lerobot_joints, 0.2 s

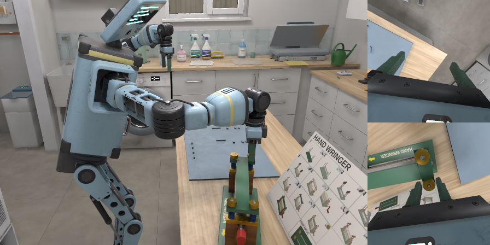R joints 94 75 -73 86 -94 93 -142, 461 -539 178, 0 1 -100, 47 88 1, 35. L joints 122 63 -79 117 -72 108 -122, 388 304 335, 0 0 -100, 0 100 0, 110. Torso joints 470. Base. Camera -57 -1338 689, 29 88 -38, 95 -32 -1
{"right_j1.pos": 94.1, "right_j2.pos": 74.7, "right_j3.pos": -72.7, "right_j4.pos": 85.8, "right_j5.pos": -93.6, "right_j6.pos": 93.3, "right_j7.pos": -141.7, "right_grip.pos": 32, "left_j1.pos": 122.5, "left_j2.pos": 62.6, "left_j3.pos": -78.6, "left_j4.pos": 117.4, "left_j5.pos": -72.3, "left_j6.pos": 108.4, "left_j7.pos": -121.8, "left_grip.pos": 100, "t1.pos": 469.8, "forward.pos": 0.0, "left.pos": 0.0, "turn_left.pos": 0.0}

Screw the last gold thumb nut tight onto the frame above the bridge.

{"right_j1.pos": 96.6, "right_j2.pos": 74.8, "right_j3.pos": -76.2, "right_j4.pos": 85.9, "right_j5.pos": -93.3, "right_j6.pos": 92.6, "right_j7.pos": -162.3, "right_grip.pos": 32, "left_j1.pos": 122.3, "left_j2.pos": 62.6, "left_j3.pos": -78.7, "left_j4.pos": 117.4, "left_j5.pos": -72.5, "left_j6.pos": 108.2, "left_j7.pos": -121.9, "left_grip.pos": 100, "t1.pos": 470.5, "forward.pos": 0.0, "left.pos": 0.1, "turn_left.pos": 0.0}
